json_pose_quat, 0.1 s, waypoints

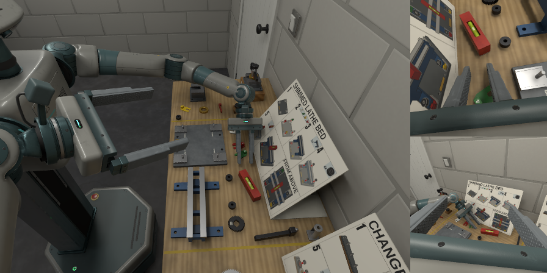R 486 -257 457, 79 54 -29, 49 -84 -23, 128. L 737 -33 22, -3 -69 -72, -100 4 0, 34. Base. Camera 545 -615 769, 4 69 -72, 100 -6 0
{"right": {"position": [0.486, -0.257, 0.457], "rotation": [0.242, -0.791, -0.141, -0.544], "gripper": 0.128}, "left": {"position": [0.737, -0.033, 0.022], "rotation": [0.270, 0.642, -0.669, 0.259], "gripper": 0.034}, "base": [0.000, 0.000, 0.000]}

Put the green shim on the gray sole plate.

{"right": {"rotation": [0.242, -0.791, -0.142, -0.544]}, "left": {"position": [0.737, -0.032, 0.046]}}
